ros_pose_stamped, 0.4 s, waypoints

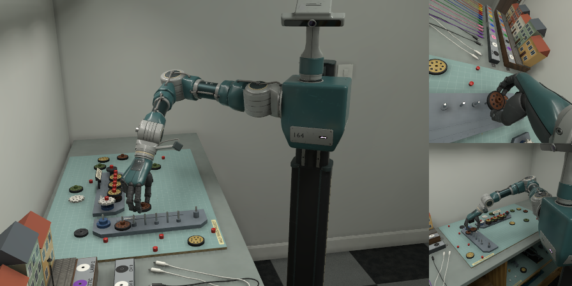R 413 -433 91, 0 0 -100, 100 0 0, 43, tips 16 16 124, 24 75 125, 6 74 125, -10 42 59, -22 40 53. Base. Camera 1489 213 702, -89 -34 -32, -35 94 -1
pose: {position: {x: 0.4128, y: -0.4333, z: 0.0912}, orientation: {x: 0.707, y: 0.707, z: 0.000, w: 0.003}}
gripper: {position: 0.0434}
thumb: {thumb_x: 0.0158, thumb_y: 0.0162, thumb_z: 0.1243}
index: {index_x: 0.0236, index_y: 0.0752, index_z: 0.1252}
middle: {middle_x: 0.0060, middle_y: 0.0740, middle_z: 0.1246}
ring: {ring_x: -0.0097, ring_y: 0.0418, ring_z: 0.0587}
little: {little_x: -0.0215, little_y: 0.0405, little_z: 0.0533}
base: {forward: 0.0000, left: 0.0000, turn_left: 0.000}

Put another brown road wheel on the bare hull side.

pose: {position: {x: 0.4130, y: -0.4270, z: 0.0802}, orientation: {x: 0.705, y: 0.709, z: 0.001, w: -0.001}}
gripper: {position: 0.0283}
thumb: {thumb_x: 0.0169, thumb_y: 0.0220, thumb_z: 0.1232}
index: {index_x: 0.0234, index_y: 0.0708, index_z: 0.1249}
middle: {middle_x: 0.0060, middle_y: 0.0729, middle_z: 0.1247}
ring: {ring_x: -0.0098, ring_y: 0.0420, ring_z: 0.0589}
little: {little_x: -0.0210, little_y: 0.0405, little_z: 0.0540}
